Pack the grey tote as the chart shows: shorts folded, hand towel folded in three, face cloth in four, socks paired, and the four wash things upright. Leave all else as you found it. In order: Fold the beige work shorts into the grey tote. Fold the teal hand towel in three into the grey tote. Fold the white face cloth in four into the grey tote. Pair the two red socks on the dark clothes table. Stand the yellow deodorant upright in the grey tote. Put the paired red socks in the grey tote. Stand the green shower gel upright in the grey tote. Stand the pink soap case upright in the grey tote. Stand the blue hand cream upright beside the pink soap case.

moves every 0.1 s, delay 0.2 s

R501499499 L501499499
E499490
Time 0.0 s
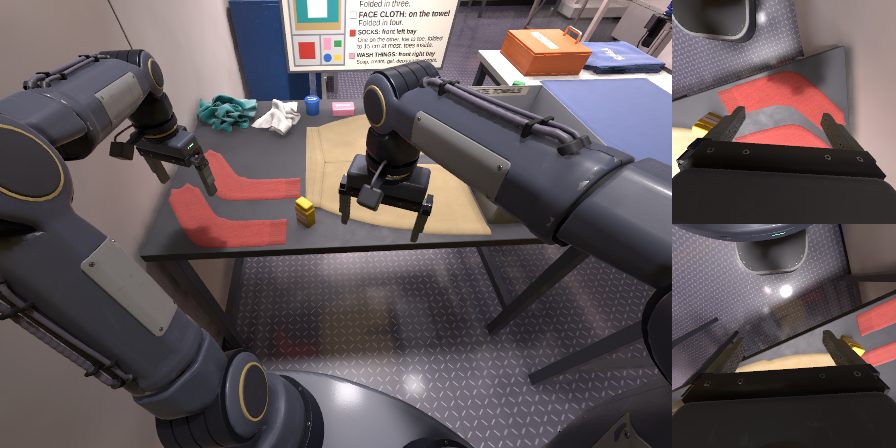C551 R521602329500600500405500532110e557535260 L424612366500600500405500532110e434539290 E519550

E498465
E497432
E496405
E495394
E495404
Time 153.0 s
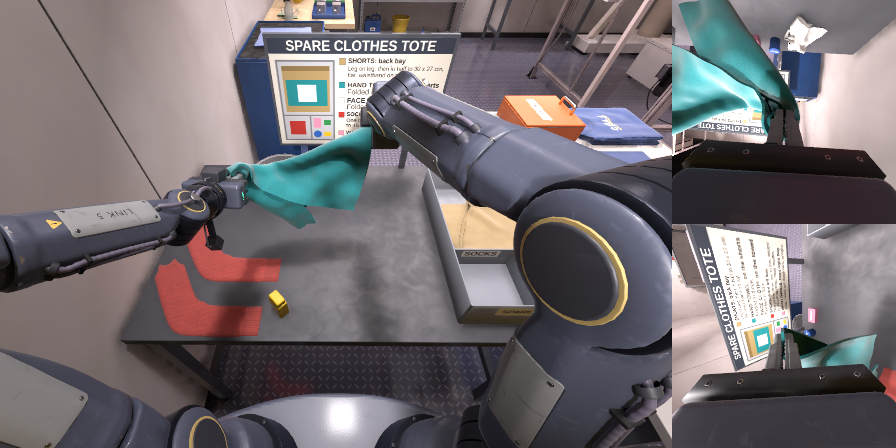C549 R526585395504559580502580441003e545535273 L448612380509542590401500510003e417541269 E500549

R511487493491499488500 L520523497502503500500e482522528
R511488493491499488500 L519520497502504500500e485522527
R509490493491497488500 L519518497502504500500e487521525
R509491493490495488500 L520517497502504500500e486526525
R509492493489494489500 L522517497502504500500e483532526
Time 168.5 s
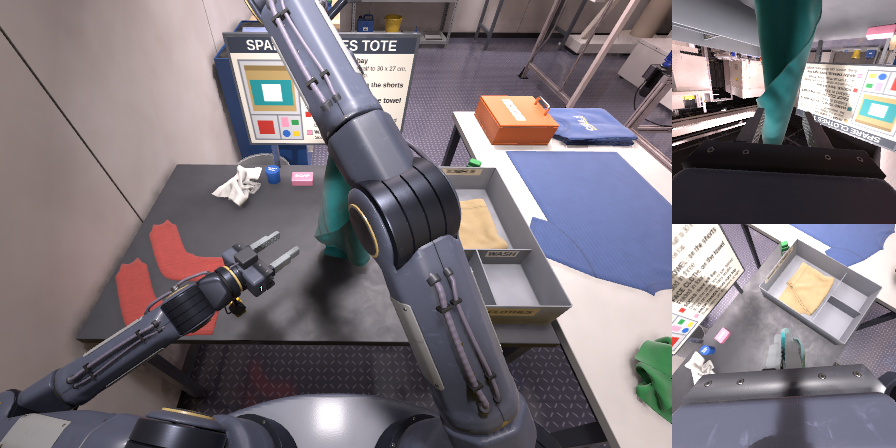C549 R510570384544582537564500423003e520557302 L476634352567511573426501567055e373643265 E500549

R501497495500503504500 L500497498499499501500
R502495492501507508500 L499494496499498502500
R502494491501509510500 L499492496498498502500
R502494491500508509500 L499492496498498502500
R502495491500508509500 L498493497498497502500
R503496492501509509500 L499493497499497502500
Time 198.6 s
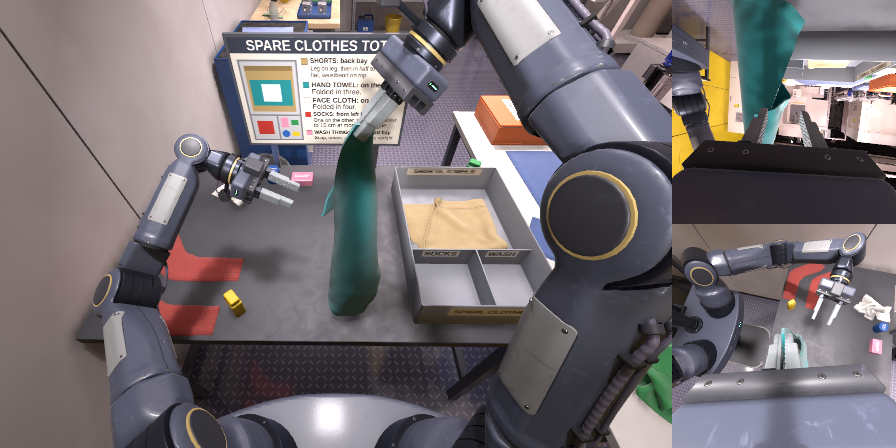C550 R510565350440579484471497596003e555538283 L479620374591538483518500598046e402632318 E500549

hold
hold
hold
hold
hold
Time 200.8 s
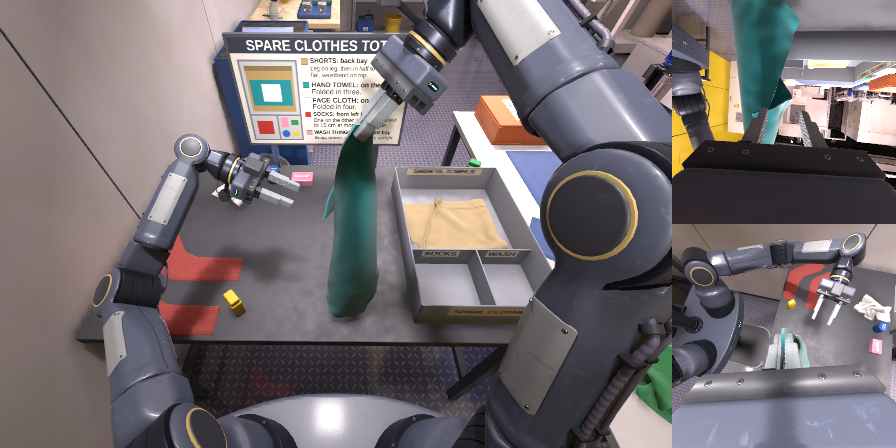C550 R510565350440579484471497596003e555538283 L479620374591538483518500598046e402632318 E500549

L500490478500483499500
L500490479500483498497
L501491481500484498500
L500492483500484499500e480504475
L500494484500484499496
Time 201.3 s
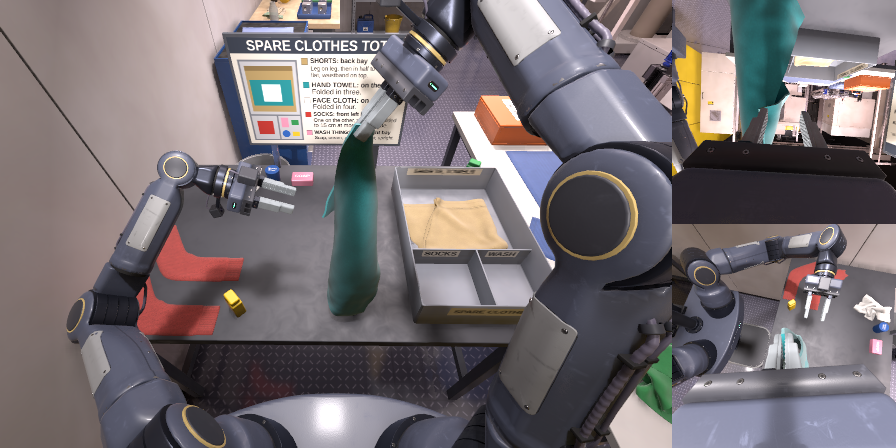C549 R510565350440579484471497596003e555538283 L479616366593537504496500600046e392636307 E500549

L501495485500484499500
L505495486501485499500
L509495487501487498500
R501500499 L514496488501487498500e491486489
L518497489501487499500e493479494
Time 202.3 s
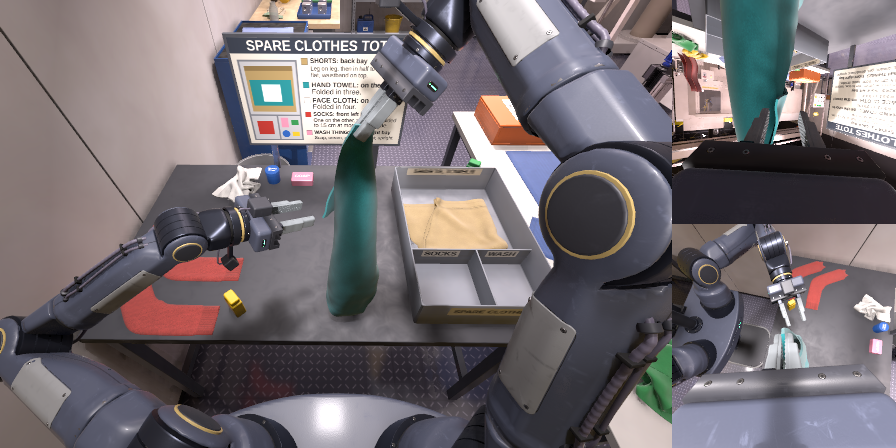C549 R510565350440579484471497596003e555538284 L489612354579531553445499583042e377623290 E500549

L513503505
L513505507
L512505509
L512506511
L511507512
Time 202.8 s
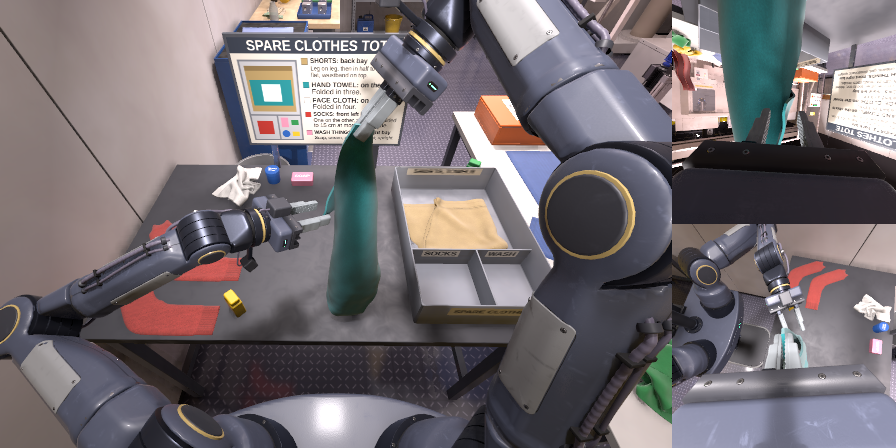C549 R510565350440579484471497596003e555538284 L496614356578532554443500582039e381620297 E500549

L507504508
hold
hold
hold
L501500499
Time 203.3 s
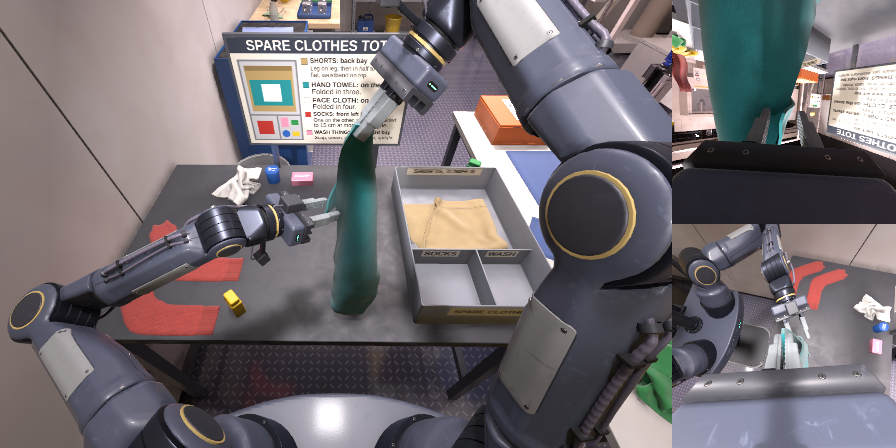C550 R510565350440579484471497596003e555538284 L500616361578532554443500582039e385621302 E500549

hold
hold
hold
hold
hold
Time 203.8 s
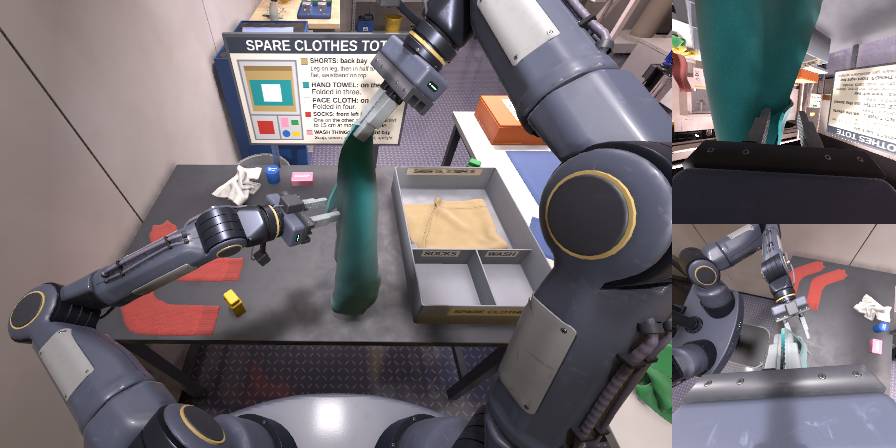C549 R510565350440579484471497596003e555538284 L500616361578532554443500582039e385621302 E500549

hold
hold
hold
hold
hold
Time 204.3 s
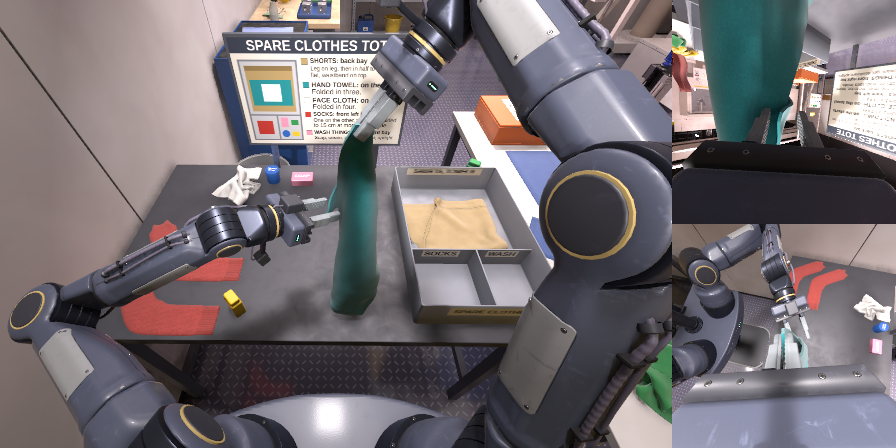C549 R510565350440579484471497596003e555538284 L500616361578532554443500582039e385621302 E500549

hold
hold
hold
hold
hold
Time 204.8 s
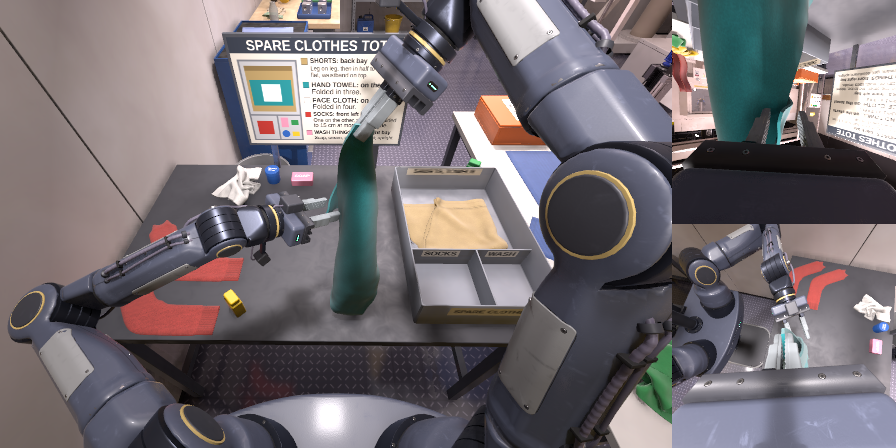C549 R510565350440579484471497596003e555538284 L500616361578532554443500582039e385621302 E500549

hold
hold
hold
hold
hold
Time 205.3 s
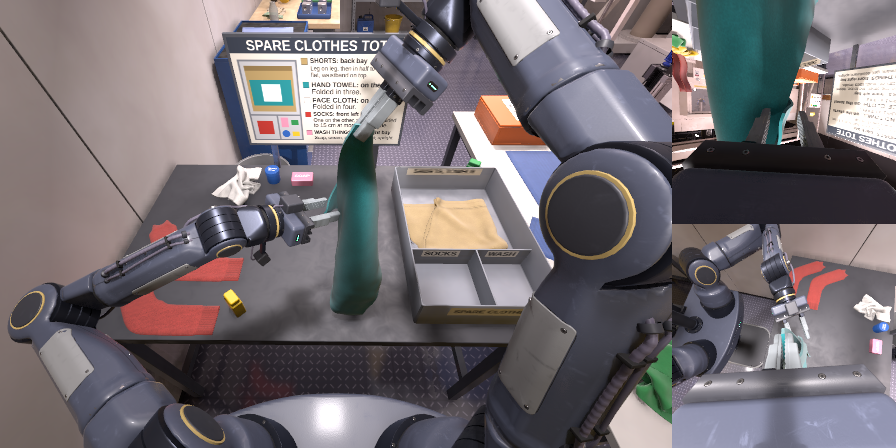C549 R510565350440579484471497596003e555538284 L500616361578532554443500582039e385621302 E500549

hold
hold
hold
hold
hold
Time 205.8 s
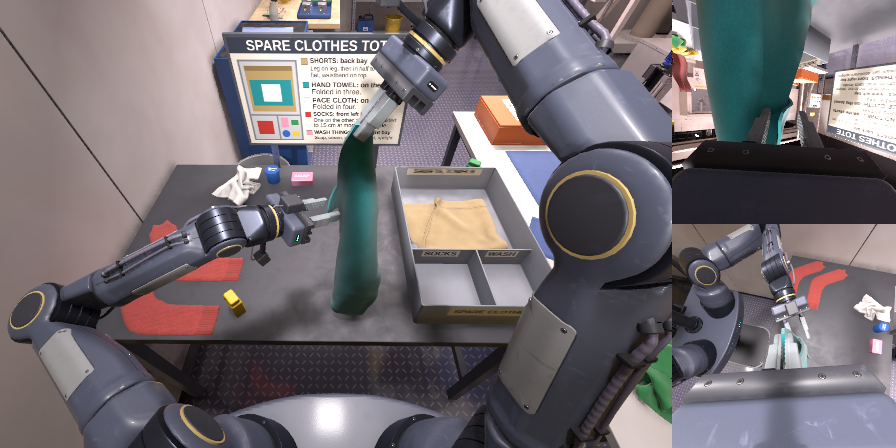C549 R510565350440579484471497596003e555538284 L500616361578532554443500582039e385621302 E500549

hold
hold
hold
hold
hold
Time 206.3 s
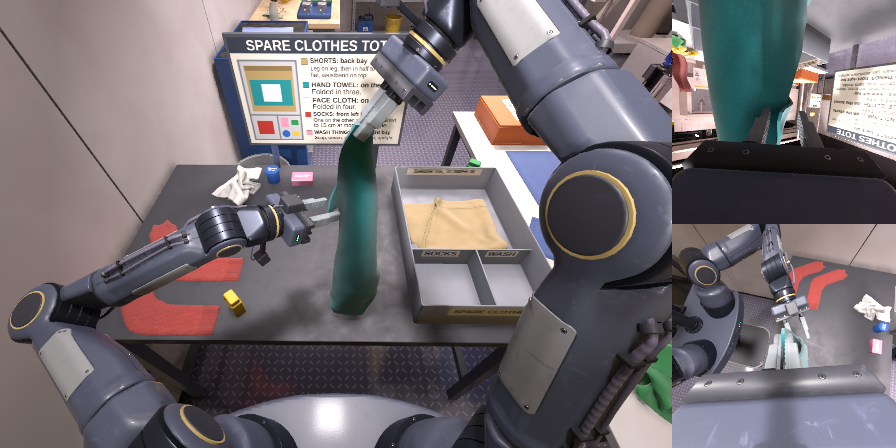C549 R510565350440579484471497596003e555538284 L500616361578532554443500582039e385621302 E500549

hold
hold
hold
L501499499501500500493
hold
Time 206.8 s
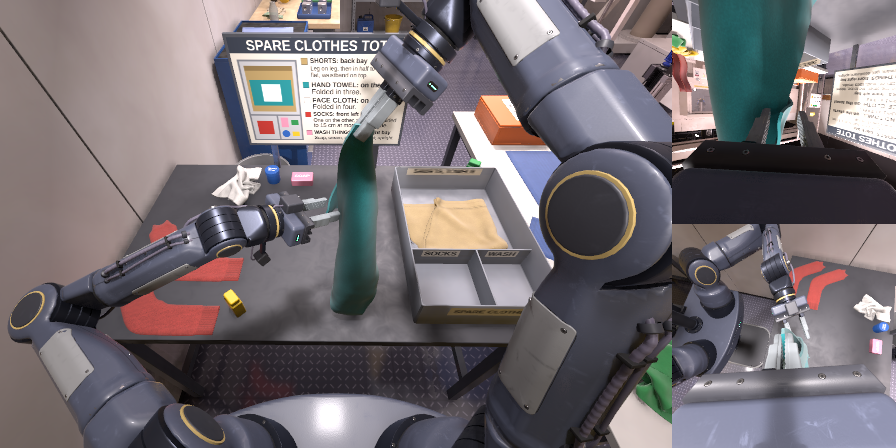C549 R510565350440579484471497596003e555538284 L500616361578532554443500582039e385621302 E500549

hold
hold
hold
hold
L500499499500500500492
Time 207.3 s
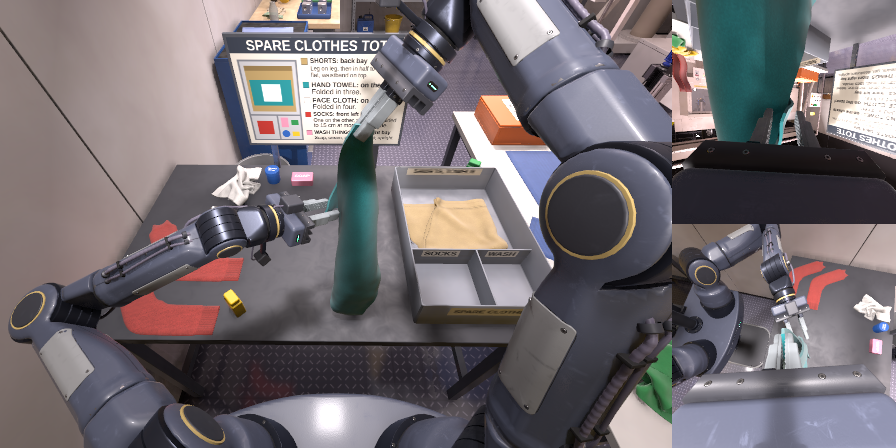C549 R510565350440579484471497596003e555538284 L500616361578531554443499582032e385621302 E500549

hold
hold
L501499499500500500492
hold
L501500498500500500493
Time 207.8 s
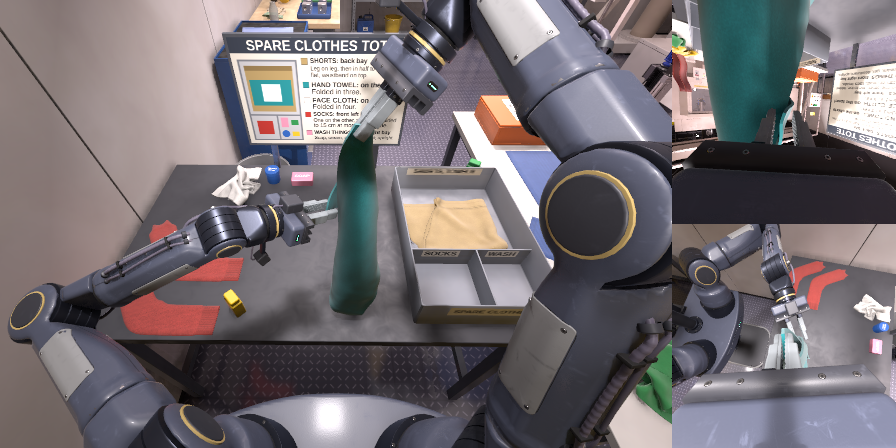C549 R510565350440579484471497596003e555538284 L500616361578531554443500582024e385621302 E500549

hold
hold
L500499499
L500499499500500500495
hold
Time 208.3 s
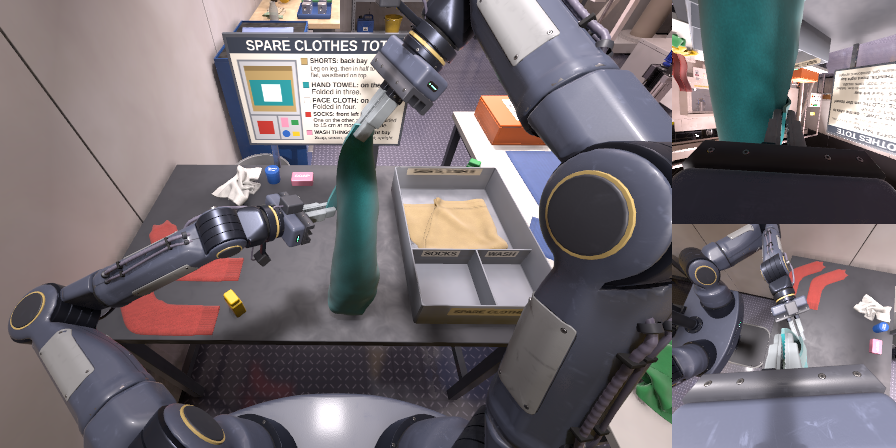C549 R510565350440579484471497596003e555538284 L500616361578531554443500582007e385621302 E500549

L501499499
hold
hold
hold
R501499499504495500500 L500499499
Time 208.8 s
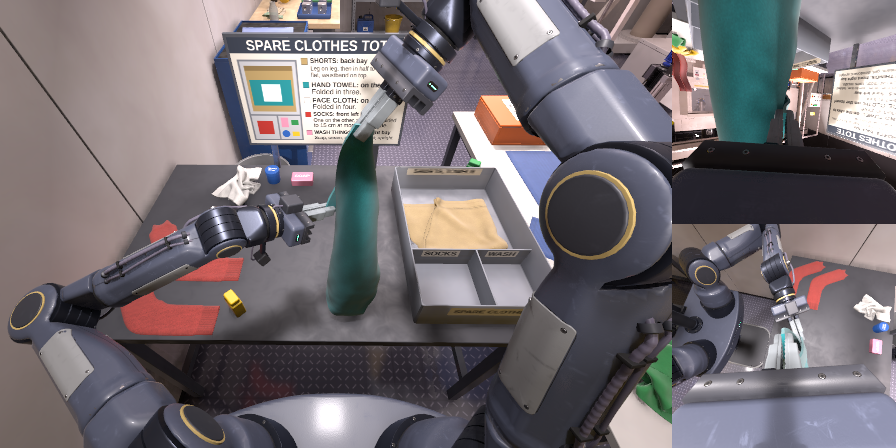C549 R510565350440579484471497596003e555538284 L500616361578531554443500582003e385621302 E500549

R502499499508490500500 L499498499499501501500
R502499499510488500500e496501501 L499497499499502502500
R502500499510488500500 L499497499499503502500
R501500498509488500500 L499498499499502502500
R502499499509487500500 L499498500499502502500
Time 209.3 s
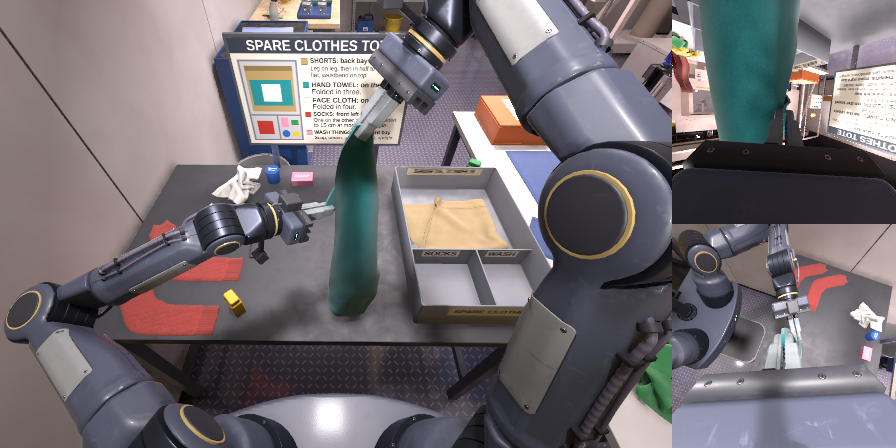C549 R511565350442580485460488591003e554538284 L500616361579533552445500583003e384619302 E500549

R503499500510487500500 L500497500499502502500
R502500500510488500500 L499497500499502502500
R502499499510488500500 L498497499499502502500
R502499499509488500500 L498497499499502502500
R503499499509488500500 L499496500499502502500
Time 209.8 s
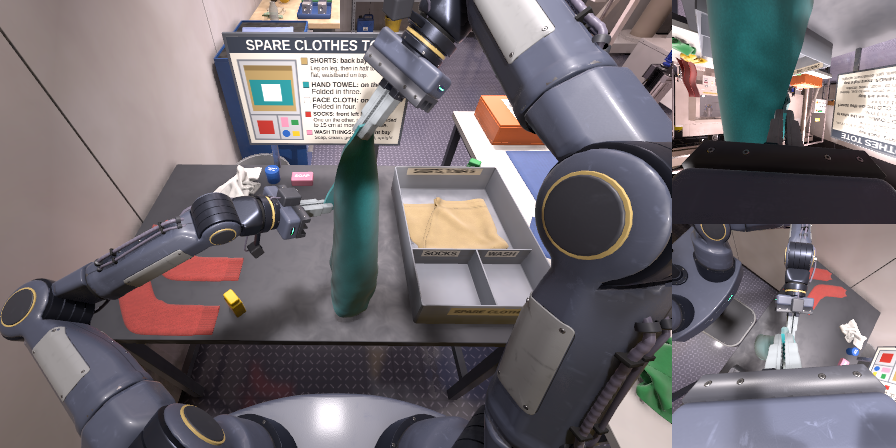C550 R511565351446583486440473575003e554538284 L499615361579537549448500585003e385617302 E500549

R502499499509488500500 L499496500499502501500
R502499500510487500500 L499496499499503501500
R502499500510487500500 L498497499499503502500
R503499500510488500500 L498496500499502502500
R503499499510488499500 L498496500500502502500
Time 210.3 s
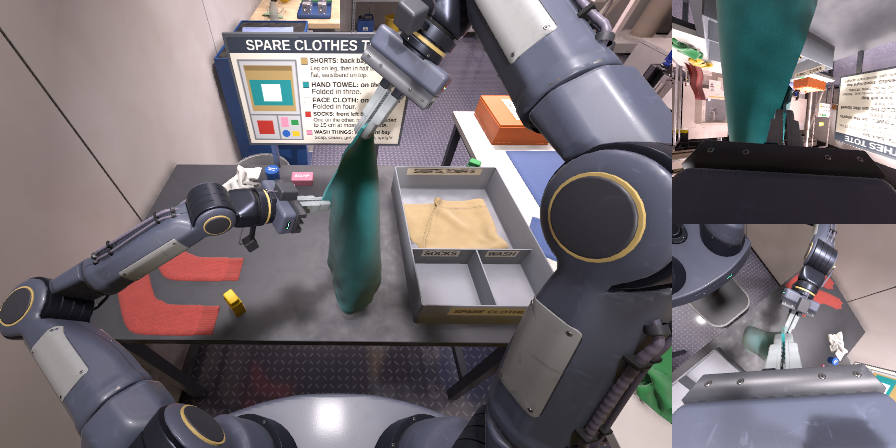C549 R512565351449585489425462554003e555538283 L498613362580540545451500587003e385616303 E500549

R503499499510488498500 L498496500500502503500
R502500500510488498500 L498496500500502503500
R502499500510488498500 L498496500500502504500
R503499500510488497500 L498496500500502504500
R503499500511488497500 L497495500500502504500
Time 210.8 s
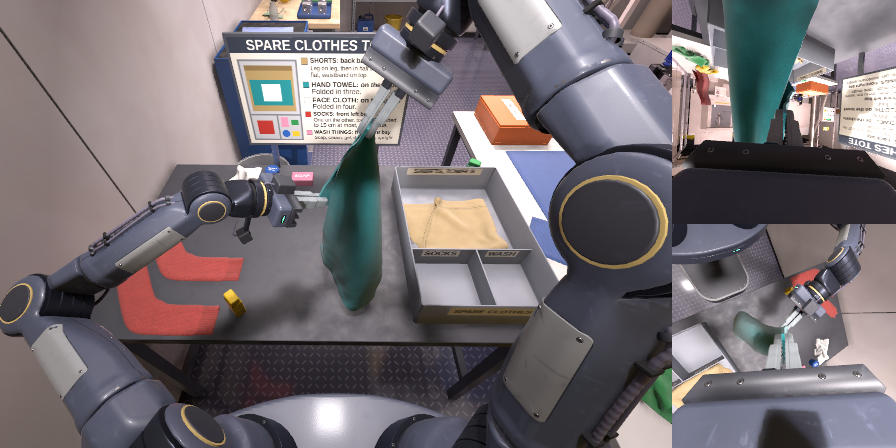C549 R513565352453588494415456528003e556537282 L496611362580544541455499589003e386614303 E500549

R503499501511488497500 L497495500500502504500
R503498501511488497500 L497495501500501504500
R503498501510488497500 L497495501500501504500
R503499501510488497500 L497494500500502504500
R503499501510488497500 L496494500500502504500
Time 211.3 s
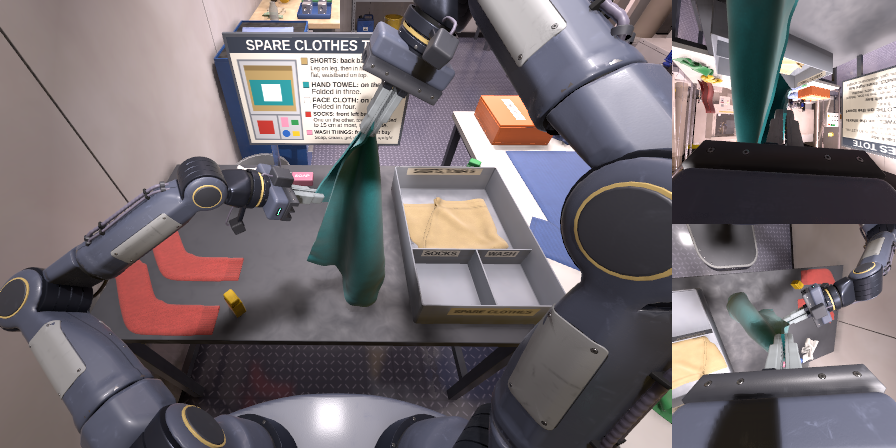C549 R514564353458591501409458500003e557537280 L494609363578550539458496590003e387610304 E500549

R504498501511488497500 L496494501500502503500
R504498501510489498500 L497494501500502503500
R502499500506493499500
hold
hold
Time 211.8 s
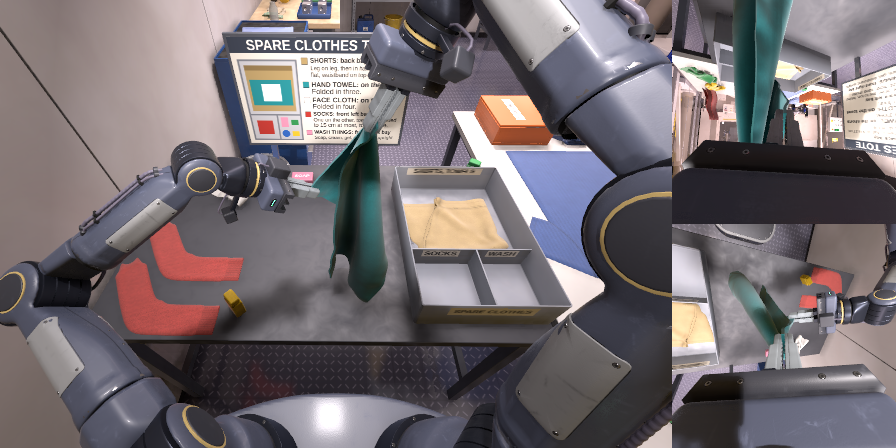C549 R516564354462592509410466472003e559536277 L492606364575555536461494592003e388607305 E500549

hold
R502498500504495499500 L498497499500501502500
R503498502509490498500 L497494500500502503500e504497504
R504498502511488497500 L497492501500502504500e505495505
R505499501510488497500 L497493501500501504500
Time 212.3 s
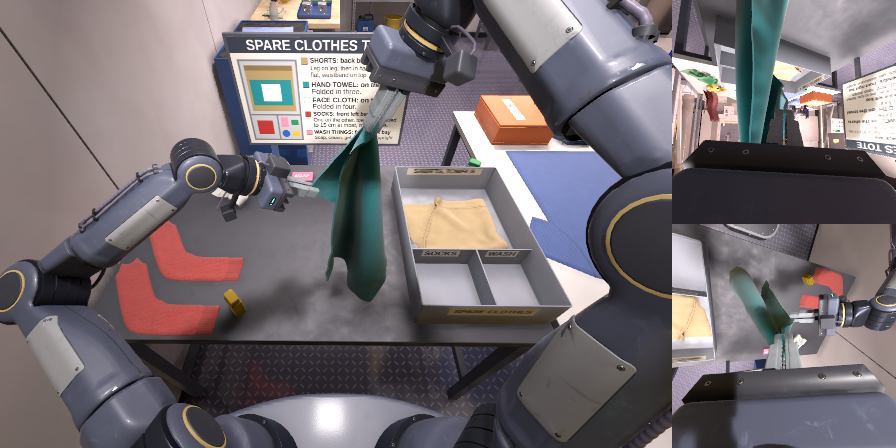C550 R516564354462592511411468467003e559536277 L492606364575556536462493592003e388606305 E500549

R504499502511488497500 L496492501500502504500
R504498502511489497500 L496492501501502504500
R504498502509489495500 L497492501502501506500
R505498502507490492500 L497492501503500508500
R506498503507491490500 L496491501504500509500
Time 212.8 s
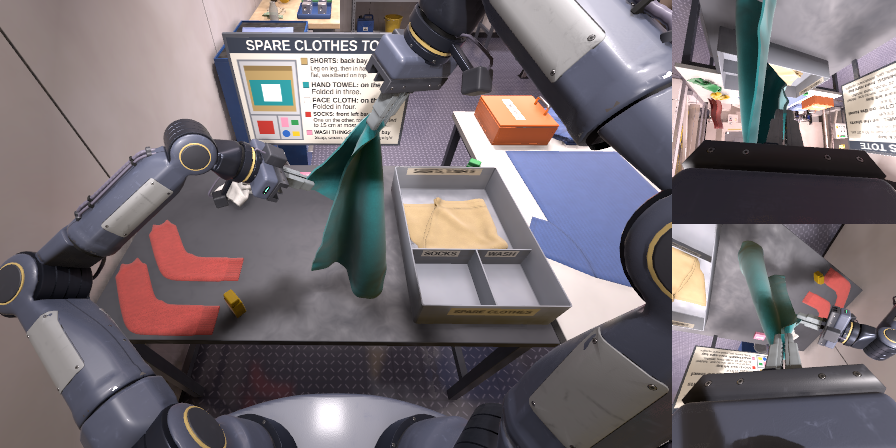C549 R518564356464591521420481443003e562535273 L489602365572561533465490593003e390602307 E500549

R506498502508491490500 L495489501504500509500
R506498502508491491500 L496489501504500508500
R507498502508491491500 L497489500504500508500
R507499503508491491500 L496488501504500509500
R508499503507491491500 L496487501504500509500e509484501
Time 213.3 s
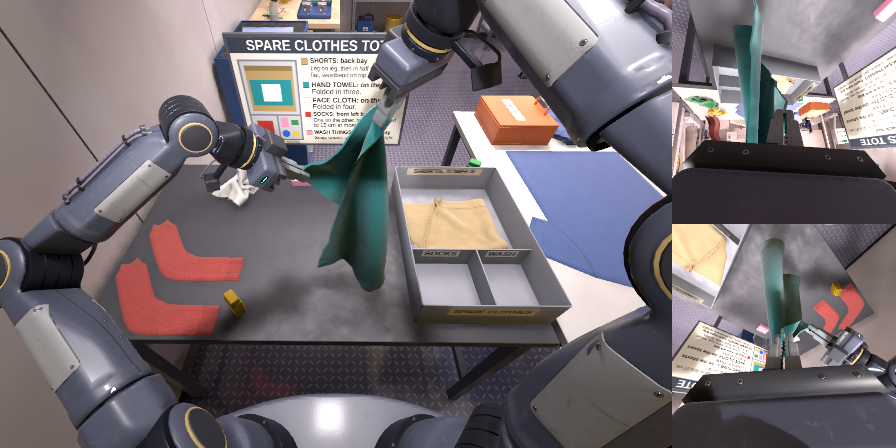C549 R520563358474593528430502428003e562535272 L487598366562569537468479592003e393593307 E500549

R508498504507490491500 L496485501504500509500e509485501
R508498505508490490500 L496485502504500509500
R508498504508491491500 L497485502504500509500
R508498504508491491500 L497484501504500509500
R509498505507491491500 L498484501504500508500
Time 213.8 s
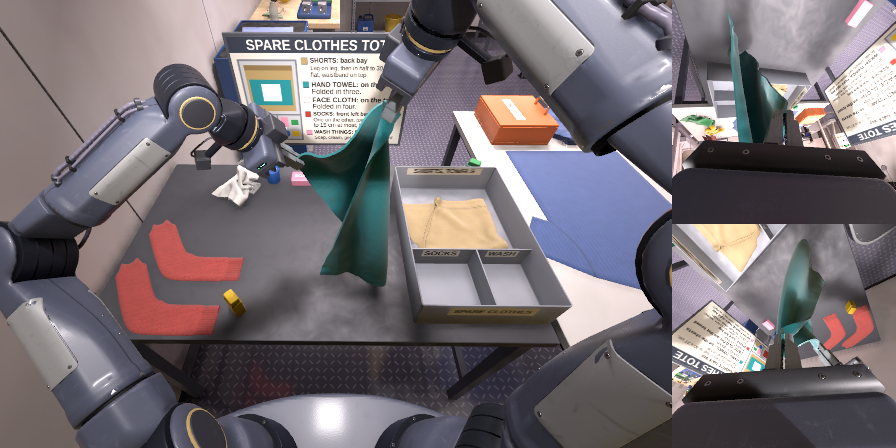C549 R524562361485592537446524419003e562534271 L485591368550576542472468591003e397583306 E500549

R509499505507492490500 L498483502505500508500
R509500506506493488500 L498482503505500512500
R509499507506494486500 L499480503506499515500
R509499508505495485500 L499478504506499516500e523478501
R510499509505496484500 L499476504506499516500e525480502
